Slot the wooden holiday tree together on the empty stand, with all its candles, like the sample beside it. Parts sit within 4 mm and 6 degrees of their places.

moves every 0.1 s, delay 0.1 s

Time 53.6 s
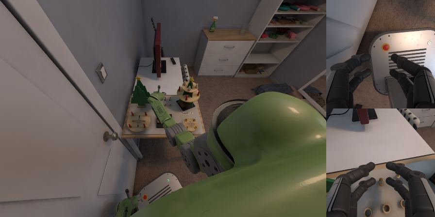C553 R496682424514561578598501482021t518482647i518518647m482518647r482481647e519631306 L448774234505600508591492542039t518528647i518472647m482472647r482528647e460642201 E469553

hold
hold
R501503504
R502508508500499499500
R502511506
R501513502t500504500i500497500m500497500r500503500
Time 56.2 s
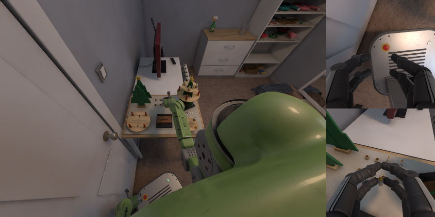C553 R510677400469560573592499540000t518496647i518508646m482512647r482488647e536639277 L448774234505600508591492542039t518528647i518472647m482472647r482528647e460641201 E469553

R530507473500481501500
R533508472500481500500t500502498i500496498
R535507470500481500500
R535505469500481500500
R536502468500481500500
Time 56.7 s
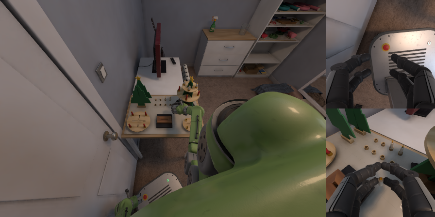C553 R528680382442559556570499572000t518495646i518508646m482512647r482488647e539640273 L448774235505600508591492542039t518528647i518472647m482472647r482528647e460641201 E469553

R536499468500481500500
R537499470499481500500
R536500473498482500500
R529501479499486499500i500497499
R520503485499490499500
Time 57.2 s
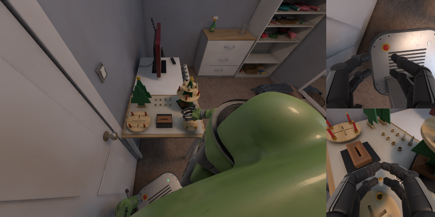C553 R544679368429558539547498588000t518495646i518508646m482512647r482488647e546638280 L448774234505600508591492542039t518528647i518472647m482472647r482528647e460641201 E469553

R511503492
R504501497499498500500
hold
hold
hold
hold
